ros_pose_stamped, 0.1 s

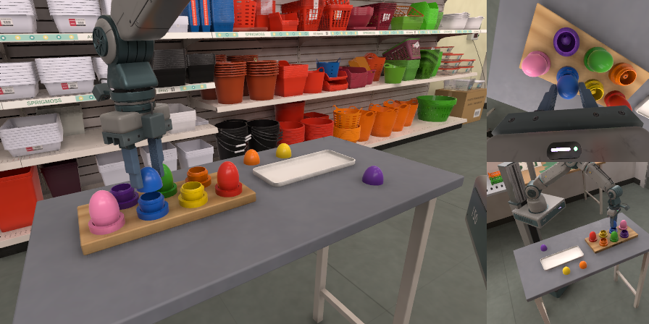R 676 76 98, 0 0 -100, 0 -100 0, 43. Base. Camera 291 424 304, 44 -82 -36, -89 -46 -4
pose: {position: {x: 0.6756, y: 0.0764, z: 0.0978}, orientation: {x: 1.000, y: 0.001, z: -0.001, w: 0.002}}
gripper: {position: 0.0427}
base: {forward: 0.0000, left: 0.0000, turn_left: 0.000}

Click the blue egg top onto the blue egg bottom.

pose: {position: {x: 0.6766, y: 0.0764, z: 0.0968}, orientation: {x: 1.000, y: 0.001, z: 0.000, w: 0.002}}
gripper: {position: 0.0390}
